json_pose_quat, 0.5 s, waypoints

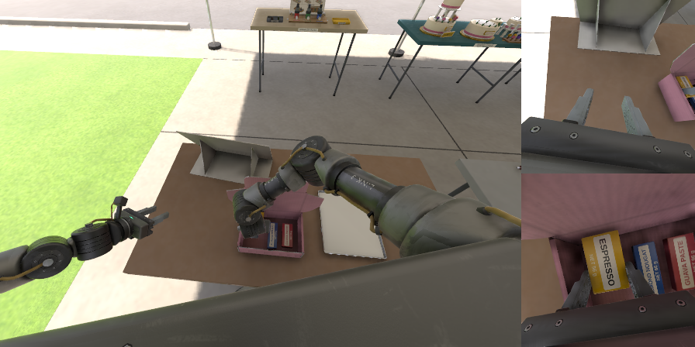R 412 -47 840, 32 -9 -94, -27 -96 0, 54. L 469 295 980, 61 -43 -67, -57 -82 0, 48. Base. Head -10 54. Camera 122 -14 1615, 58 -10 -81, -17 -98 0
{"right": {"position": [0.412, -0.047, 0.840], "rotation": [0.025, 0.976, -0.133, 0.170], "gripper": 0.054}, "left": {"position": [0.469, 0.295, 0.980], "rotation": [0.122, 0.870, -0.274, 0.390], "gripper": 0.048}, "base": [0.000, 0.000, 0.000], "head": [-0.175, 0.944]}

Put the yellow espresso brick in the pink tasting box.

{"right": {"position": [0.414, -0.047, 0.804], "rotation": [0.026, 0.976, -0.134, 0.172], "gripper": 0.069}, "left": {"position": [0.469, 0.296, 0.979], "rotation": [0.123, 0.870, -0.274, 0.390]}, "head": [-0.173, 0.943]}
